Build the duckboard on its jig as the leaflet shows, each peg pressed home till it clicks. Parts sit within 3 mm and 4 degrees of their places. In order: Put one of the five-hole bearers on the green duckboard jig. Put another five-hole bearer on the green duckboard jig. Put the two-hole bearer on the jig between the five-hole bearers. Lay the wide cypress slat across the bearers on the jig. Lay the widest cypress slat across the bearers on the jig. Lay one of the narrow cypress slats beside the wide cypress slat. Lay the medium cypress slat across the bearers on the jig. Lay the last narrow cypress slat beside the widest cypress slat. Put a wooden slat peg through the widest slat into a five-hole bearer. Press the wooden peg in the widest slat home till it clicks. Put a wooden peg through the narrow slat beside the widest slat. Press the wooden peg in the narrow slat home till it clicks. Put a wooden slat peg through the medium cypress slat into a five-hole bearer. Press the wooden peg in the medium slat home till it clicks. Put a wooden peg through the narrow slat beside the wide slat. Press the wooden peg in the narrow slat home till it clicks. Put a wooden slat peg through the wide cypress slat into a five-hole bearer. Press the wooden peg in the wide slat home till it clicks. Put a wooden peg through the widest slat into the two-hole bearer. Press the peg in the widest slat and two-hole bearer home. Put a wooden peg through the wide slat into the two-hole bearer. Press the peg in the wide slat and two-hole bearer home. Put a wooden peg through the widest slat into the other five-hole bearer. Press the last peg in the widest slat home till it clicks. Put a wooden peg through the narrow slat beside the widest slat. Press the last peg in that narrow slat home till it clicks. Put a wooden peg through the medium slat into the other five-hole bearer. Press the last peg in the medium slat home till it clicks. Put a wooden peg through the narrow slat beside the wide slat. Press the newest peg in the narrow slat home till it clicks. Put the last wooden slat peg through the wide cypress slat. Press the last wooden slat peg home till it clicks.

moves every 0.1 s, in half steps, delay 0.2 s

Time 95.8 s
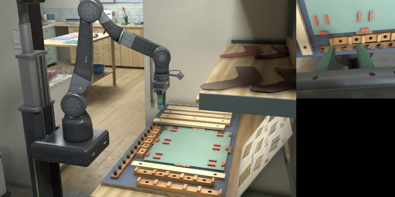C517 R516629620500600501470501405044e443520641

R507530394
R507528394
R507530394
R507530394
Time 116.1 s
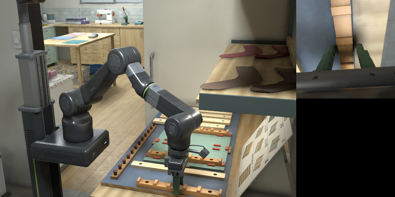C517 R524663512500600500469500405044e478563581

R498498502500500500460
R500498502500500500460
hold
hold
R497498504498500500472
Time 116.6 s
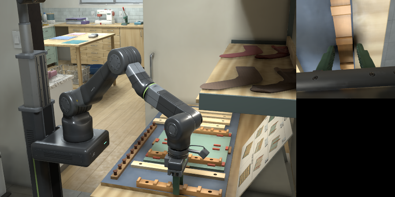C517 R524663512500600500469500405036e478563581

R499494504
R501482508500500498500
R503466519
R510450550
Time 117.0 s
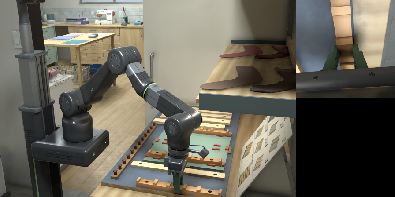C517 R524662513500600500469500405027e477562582

R519444582502500500500
R524460601504500501500
R525482607504500499500
R527494608504500499500
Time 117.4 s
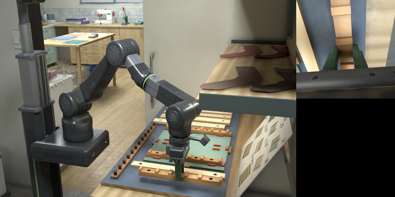C517 R527652525500600501469501405027e476552592

R527496610504500499500
R527498610504500499500
R525498609504500499500
R525498609504500499500
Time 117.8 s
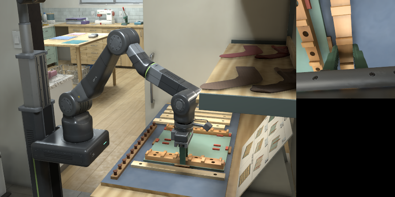C517 R534652548501600504469504405027e476545604

R525498609504500499500
R527500610504500499500
R527502610504498499500
R525512607504498499500
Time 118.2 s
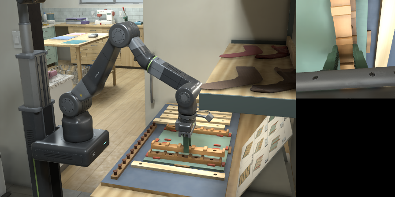C517 R540652572502600506469507405027e477541616

R524522603504500499500
R519522582
R511516555502500498500
R504508525
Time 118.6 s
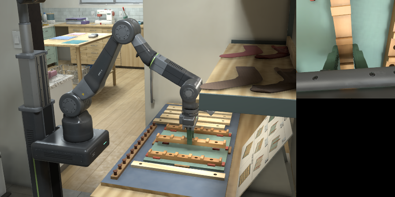C517 R545655594503600509469509405027e480540625

hold
hold
R498498500
R498498502
